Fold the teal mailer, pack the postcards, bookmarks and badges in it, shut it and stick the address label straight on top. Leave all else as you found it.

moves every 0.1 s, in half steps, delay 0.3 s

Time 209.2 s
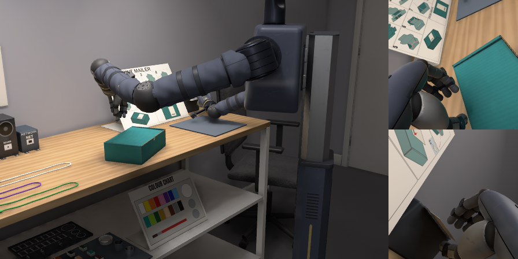C515 R503613811481537591468410530029t515525624i521568625m504569625r488568622l472571609e587581732 L429594649500600500477500403035t515478624i521428625m504428625r487427622l473425609e466558564

hold
R500500500
hold
Rt500503500i500497500m500497500r500497500l501497500
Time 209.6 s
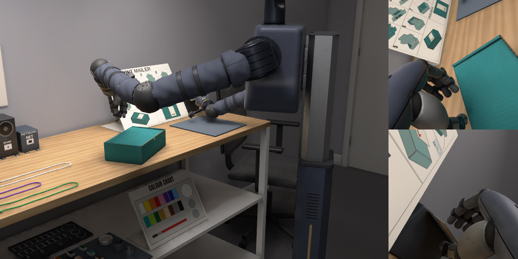C515 R501613812481537591468410530029t515525624i521568625m504569625r488568622l472571609e585582732 L429594649500600500477500403035t515478624i521428625m504428625r487427622l473425609e466558564

Rt500506500i500495500m500495500r500495500l501495500
Ri500495500m500495500r500494500l500495500 L500500498
Rt500505500i500494500m500495500r500494500l500495500
Rt500504500i500494500m500495500r500494500l500495500
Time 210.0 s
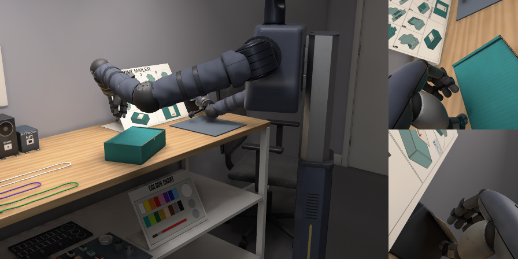C515 R501613812481537591468410530026t515526624i521567626m504567625r488567622l472569609e585582732 L429594649500600500477500403035t515478624i521428625m504428625r487427622l473425609e466558564

Rt500504500i500494500m500495500r500494500l500495500
Rt500504500i500494500m500495500r500494500l500495500
Rt500505500i500494500m500495500r500494500l500495500
Rt499505500i500498500m500495500r500494500l500495500
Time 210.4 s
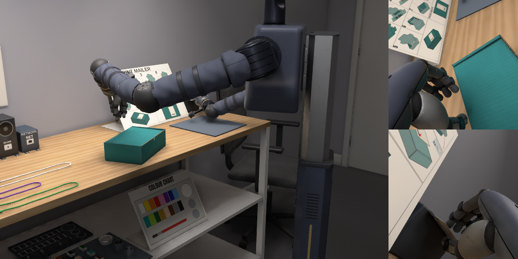C515 R501613812481537591468410530012t515533624i521559626m504561625r488559622l473563609e585582732 L429594649500600500477500403035t515478624i521428625m504428625r487427622l473425609e466558564

Rt499505500m500494500l500495500
Rt500505500i500500499m500495500l500496500
R502496500t501505498i500494498m500499499r500497499l500494500
R504490497t503521490i499484494m501496496
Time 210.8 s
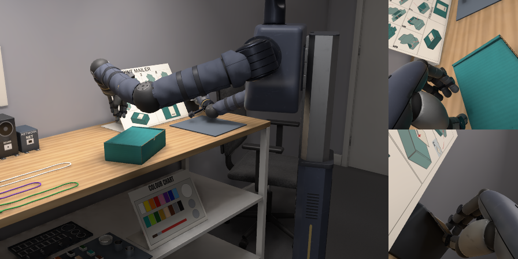C515 R501613812481537591468410530002t515538625i521556626m504555626r488552622l472556609e585582732 L429594649500600500477500403035t515478624i521428625m504428625r487427622l473425609e466558564

R507482493t505535480i498476490m501491494
R511476489t505538475i498474486m501488493
R516466484t504536477i498474486
R520456481t504534478i497474486m500486492
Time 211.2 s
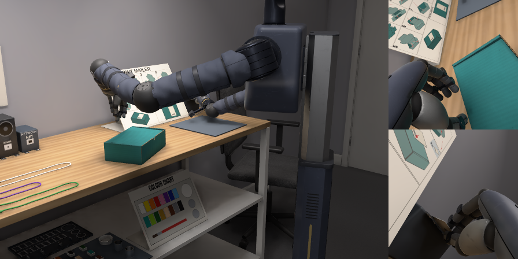C515 R502612812481537591468410530000t516543623i521554626m504553625r488549621l472550609e586581732 L429595649500600500477500403035t515478624i521428625m504428625r487427622l473425609e466558564

R524444481t504533479
R525436477e544442525
R510448450502498500500
R489470417502494502500
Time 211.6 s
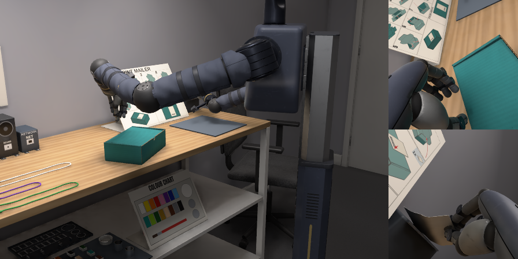C515 R505604809481537591468410530000t516545622i521554626m508553625r488548621l472550609e592577734 L429594649500600500477500403035t515478624i521428625m504428625r487427622l473425609e466558564

R476486396500492502500
R474488393500492502500m496485491
R474488393502492502500e498522488
R476488394502492502500t502530482i497471485m497482490e492526487
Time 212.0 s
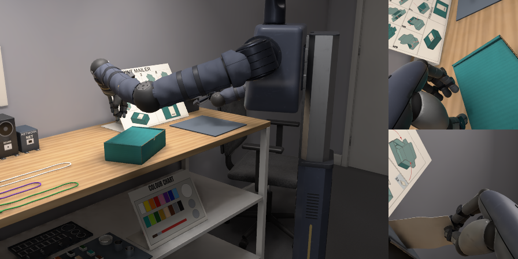C515 R506595796478536590468410528000t516545622i521554626m509553625r488548621l472550609e599569737 L429594649500600500477500403035t515478624i521428625m504428625r487427622l473425609e466558564

R474488394502492502500t502529483e489534481
R474490394500492502500i498471484m499483490e487540478
R474488394500492502500t502529483m502486491e484542474
R476488394502492502500e480544470
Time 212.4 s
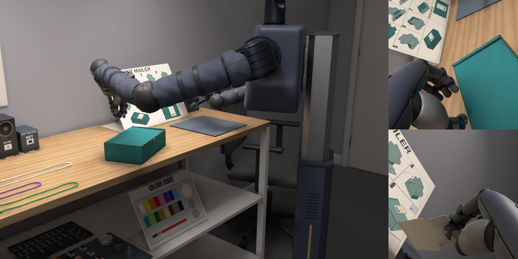C515 R500593773473536589467409526000t518548621i521555626m504554626r488548621l472550609e599574735 L429594649500600500477500403035t515478624i521428625m504428625r487427622l473425609e466558564

R472490395502490502500
R468494397500490502500t500528483i498470484m500486491
R466496398500492502500
R462498398502492502500e456552453
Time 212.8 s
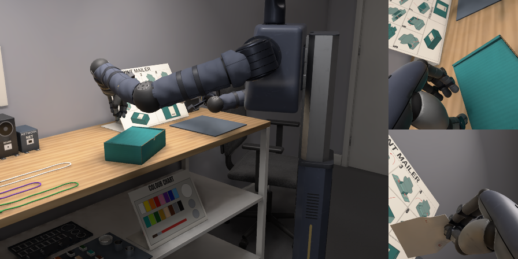C515 R494590750467534588466409523000t519548621i521556626m505553625r488548621l472550609e596583729 L429594649500600500477500403035t515478624i521428625m504428625r487427622l473425609e466558564

R460500398503490504500e453546452
R460502398501490504500e453544448
R462502398500492502500t499527483e452542444
R462500398502492502500e450538442
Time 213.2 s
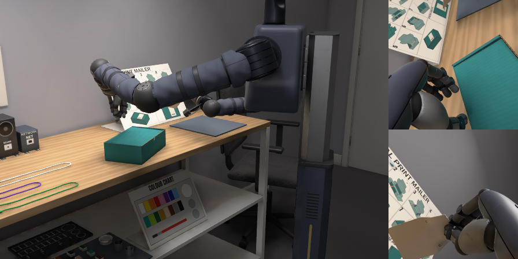C515 R486589728461533586466408520000t519548621i521556626m504552625r488548621l472550609e588594719 L429595649500600500477500403035t515478624i521428625m504428625r487427622l473425609e466558564

R460498398502490502500e450532440
R461500400500490502500t498527484i498469483m501486491e451528438
R463502400500490502500e451522436
R462502398500492502500e451518434
